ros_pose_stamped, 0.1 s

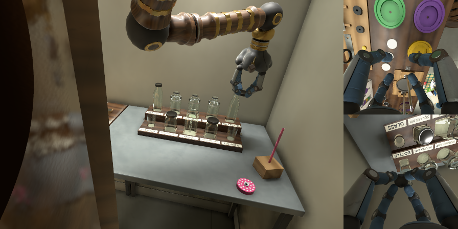R 670 -462 235, 20 -2 -98, 89 42 17, 30, tips 0 -25 179, 26 0 178, 0 25 179, -23 0 179. L 574 355 167, 0 0 -100, -71 -71 0, 59, tips 0 39 179, 40 0 179, 0 -39 179, -39 0 179. Base. Camera -99 -190 493, 88 3 -47, 7 -99 7
right_pose: {position: {x: 0.6705, y: -0.4620, z: 0.2347}, orientation: {x: 0.538, y: 0.837, z: 0.045, w: 0.088}}
right_gripper: {position: 0.0298}
right_thumb: {thumb_x: 0.0000, thumb_y: -0.0247, thumb_z: 0.1790}
right_index: {index_x: 0.0265, index_y: -0.0004, index_z: 0.1781}
right_middle: {middle_x: 0.0001, middle_y: 0.0247, middle_z: 0.1789}
right_ring: {ring_x: -0.0233, ring_y: -0.0002, ring_z: 0.1789}
left_pose: {position: {x: 0.5744, y: 0.3550, z: 0.1670}, orientation: {x: 0.924, y: -0.383, z: -0.001, w: 0.000}}
left_gripper: {position: 0.0589}
left_thumb: {thumb_x: 0.0000, thumb_y: 0.0392, thumb_z: 0.1785}
left_index: {index_x: 0.0396, index_y: 0.0000, index_z: 0.1789}
left_middle: {middle_x: 0.0000, middle_y: -0.0393, middle_z: 0.1789}
left_ring: {ring_x: -0.0393, ring_y: 0.0000, ring_z: 0.1789}
base: {forward: 0.0000, left: 0.0000, turn_left: 0.000}

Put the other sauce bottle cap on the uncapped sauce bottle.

right_pose: {position: {x: 0.7083, y: -0.4541, z: 0.2262}, orientation: {x: 0.483, y: 0.868, z: 0.044, w: 0.109}}
right_gripper: {position: 0.0150}
right_thumb: {thumb_x: 0.0000, thumb_y: -0.0180, thumb_z: 0.1753}
right_index: {index_x: 0.0185, index_y: 0.0005, index_z: 0.1744}
right_middle: {middle_x: 0.0007, middle_y: 0.0150, middle_z: 0.1742}
right_ring: {ring_x: -0.0144, ring_y: -0.0002, ring_z: 0.1752}
left_pose: {position: {x: 0.5742, y: 0.3548, z: 0.1670}, orientation: {x: 0.924, y: -0.384, z: -0.001, w: 0.000}}
left_thumb: {thumb_x: 0.0000, thumb_y: 0.0394, thumb_z: 0.1786}
left_index: {index_x: 0.0399, index_y: 0.0000, index_z: 0.1790}
left_middle: {middle_x: 0.0000, middle_y: -0.0397, middle_z: 0.1790}
left_ring: {ring_x: -0.0397, ring_y: 0.0000, ring_z: 0.1790}
